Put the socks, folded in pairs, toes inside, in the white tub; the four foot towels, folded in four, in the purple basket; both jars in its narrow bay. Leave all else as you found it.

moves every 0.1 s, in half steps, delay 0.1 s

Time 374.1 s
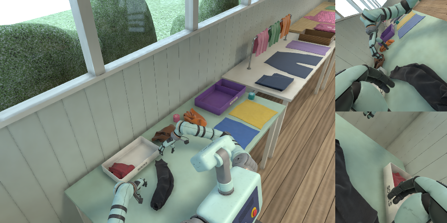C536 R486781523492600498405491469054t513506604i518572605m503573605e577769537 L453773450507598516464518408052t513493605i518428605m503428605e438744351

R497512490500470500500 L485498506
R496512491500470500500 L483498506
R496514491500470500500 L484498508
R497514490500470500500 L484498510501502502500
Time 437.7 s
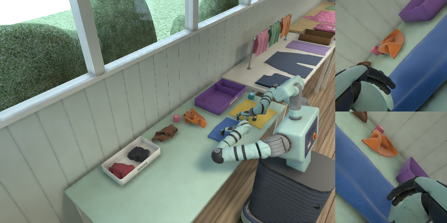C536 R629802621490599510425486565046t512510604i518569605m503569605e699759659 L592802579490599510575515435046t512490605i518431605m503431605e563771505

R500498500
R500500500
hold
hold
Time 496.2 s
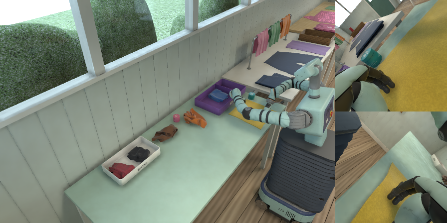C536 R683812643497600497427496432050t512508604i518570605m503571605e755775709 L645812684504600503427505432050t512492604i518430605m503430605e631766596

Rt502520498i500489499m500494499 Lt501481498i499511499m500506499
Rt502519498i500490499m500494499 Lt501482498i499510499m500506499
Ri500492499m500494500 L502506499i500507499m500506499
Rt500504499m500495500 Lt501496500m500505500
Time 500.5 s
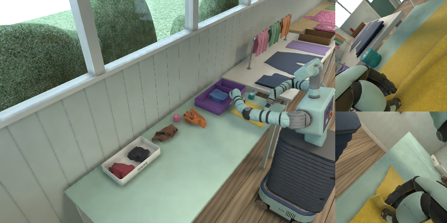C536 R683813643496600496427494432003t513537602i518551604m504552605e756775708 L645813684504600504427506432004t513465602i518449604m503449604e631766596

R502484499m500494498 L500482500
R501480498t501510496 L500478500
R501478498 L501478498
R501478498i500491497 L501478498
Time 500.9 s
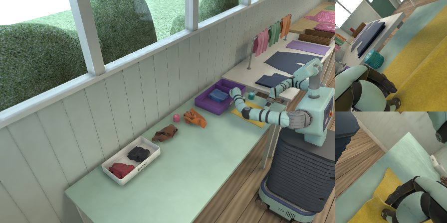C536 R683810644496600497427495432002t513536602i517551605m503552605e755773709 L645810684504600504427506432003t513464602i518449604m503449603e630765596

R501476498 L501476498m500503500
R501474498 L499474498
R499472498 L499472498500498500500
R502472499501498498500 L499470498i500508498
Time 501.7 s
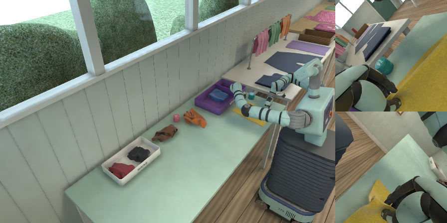C536 R683797644498600498428497431002t513536602i518551605m503552605e752763711 L644797683505600504428506431002t513465602i518449604m504450604e627758595

R502462499503498497500 L499462498
R501462498501498498500 L499462496502498499500
R502460499503496497500 L497460497503496497500t502489496e492476494
R502458499503496497500 L497456497
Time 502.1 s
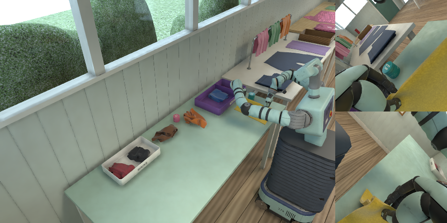C536 R683790644499600499429499430002t513536602i518551605m503552605e750755712 L644790683506600505429507430002t513465602i518450604m504450604e626754594

R502456499503498497500 L499456496501498498500
R502458499503498497500 L499458496501496498500
R501474498 L499476496502498499500
L499492498
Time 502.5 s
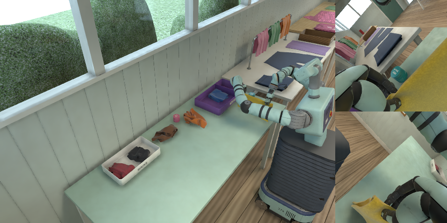C536 R683779644502600502431503428003t513536602i518551605m503552605e748747712 L643779683507599507431510428002t513465602i518449604m504450605e625749593

hold
hold
hold
hold
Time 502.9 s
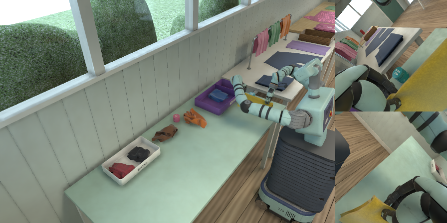C536 R683778644502600502431503428003t513536602i518551605m503552605e747746712 L643778683507599508431511428002t513465602i518449604m504450605e625748593

hold
hold
hold
hold
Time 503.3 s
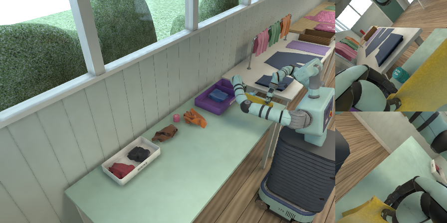C536 R683778644502600502431503428003t513536602i518551605m503552605e747746712 L643778683507599508431511428002t513465602i518449604m504450605e625749593

hold
hold
hold
hold
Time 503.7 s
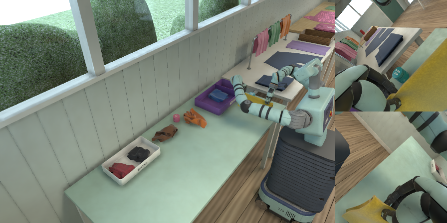C536 R683778644502600502431503428003t513536602i518551605m503552605e747746712 L643778683507599508431511428002t513465602i518449604m504450605e625749593

hold
hold
hold
hold
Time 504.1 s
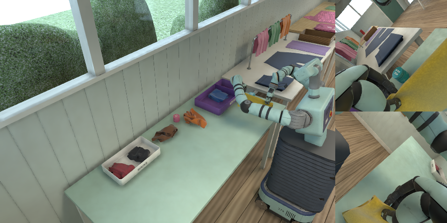C536 R683778644502600502431503428003t513536602i518551605m503552605e747746712 L643778683507599508431511428002t513465602i518449604m504450605e625749593

hold
hold
hold
hold
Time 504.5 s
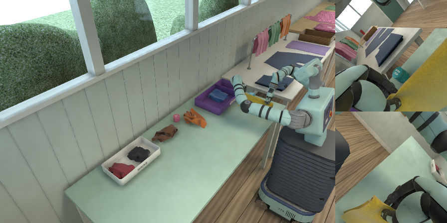C536 R683778644502600502431503428003t513536602i518551605m503552605e747746712 L643778683507599508431511428002t513465602i518449604m504450605e625749593

hold
hold
hold
hold
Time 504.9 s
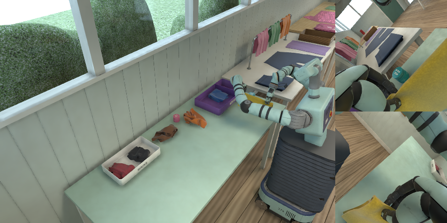C536 R683778644502600502431503428003t513536602i518551605m503552605e747746712 L643778683507599508431511428002t513465602i518449604m504450605e625749593

hold
hold
hold
hold
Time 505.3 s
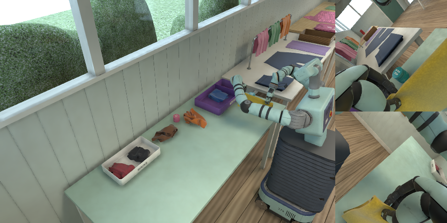C536 R683778644502600502431503428003t513536602i518551605m503552605e747746712 L643778683507599508431511428002t513465602i518449604m504450605e625749593

hold
hold
hold
R498508494501498498500 L497506495501498498500
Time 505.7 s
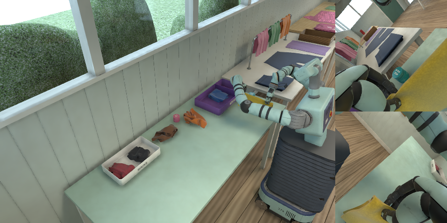C536 R683778644502600502431503428003t513536602i518551605m503552605e747746712 L643778683507599508431511428002t513465602i518449604m504450605e625749593

R494514491503496497500 L493514489501496498500
R491518490503496497500 L490518486502496499500
R493518487504496499500 L488518487502496499500
R493518487 L490518486503498497500
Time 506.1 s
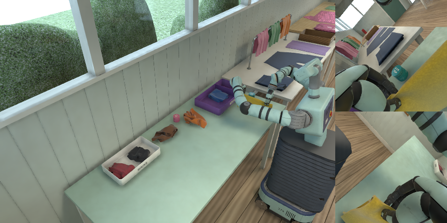C536 R682780643504600503432505427002t513536602i518551605m503552605e744747711 L642780681508599509433512427002t513465602i518449604m504450605e623751590

R492520486502498499500 L488520485
R490520484501498498500 L487520481501498498500
R487520483 L484520479501498498500
R487522481502498499500 L482520478501498498500
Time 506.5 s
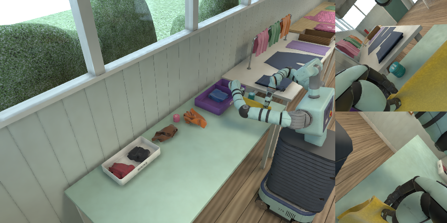C536 R680785640505600505434507425002t513536602i518551605m503552605e740750710 L639785678510599511434514426002t513464602i518449604m504450605e621755586

R486522479 L483522475501498498500
R484522479 L481522474
R484522479502500499500e472524487 L481522474502500499500
R484522477e471524485 L479524476
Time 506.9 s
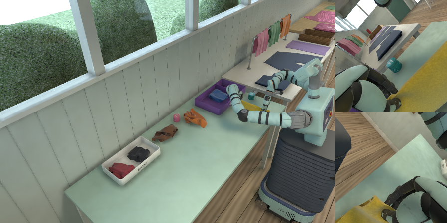C536 R677789637505600506435508425002t513536602i518551605m503552605e734753708 L635789673511599512436516425002t513464602i518449604m504450605e619758580

R484522477 L481524476
R484524477 L481522476
R484524477 L483522475
R484522477 L484522477
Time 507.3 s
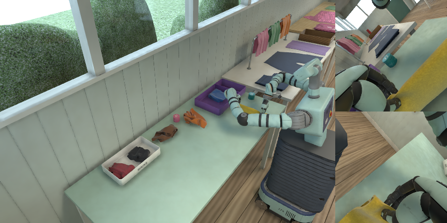C536 R672795632506600507435509425002t513536602i518551605m503552605e728758704 L630795668511599513436517425002t513464602i518449604m504450605e617762575

R484522477 L482524478
R484524477 L482524478502500499500
R484522477 L484522477e495508481
R484520477 L484520479
